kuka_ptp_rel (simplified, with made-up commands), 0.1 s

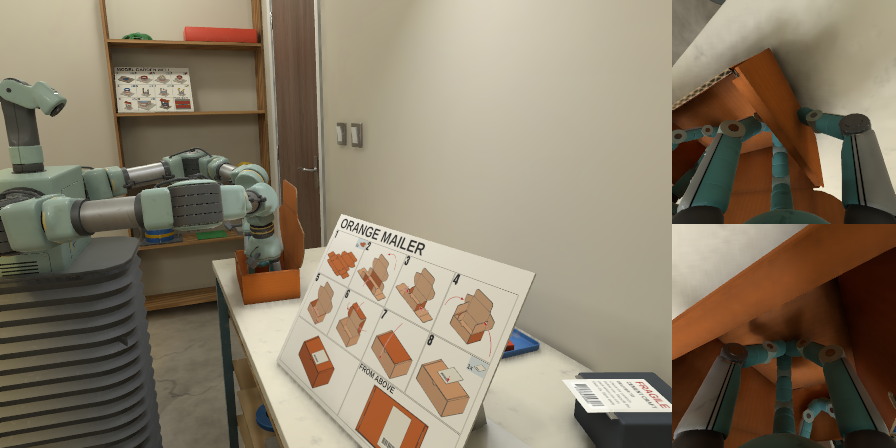R joints 97 22 -103 89 -107 82 100, 550 -52 14, 8 17 -98, -53 84 10, 0, tips 0 -5 142, 4 5 143, -7 4 144. L joints 98 25 -101 89 -106 88 129, 550 75 37, 5 -16 -99, -4 99 -16, 13, tips 0 25 144, 7 -8 143, -3 -8 143. Torso joints 251. Base. Camera 407 -1239 451, 26 94 -23, 96 -27 -2

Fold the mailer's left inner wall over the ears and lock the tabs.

R: SET_thumb({thumb_x 0.0, thumb_y -1.2, thumb_z 0.7})
R: SET_index({index_x 0.5, index_y 1.0, index_z 0.9})
R: SET_middle({middle_x -0.3, middle_y -0.4, middle_z 0.9})
L: PTP_REL {A1 -0.18, A2 0.11, A3 0.23, A4 -0.22, A5 0.28, A6 -0.14, A7 -0.27}
L: GRIP(15.6)
L: SET_index({index_x -1.5, index_y 0.8, index_z -1.0})
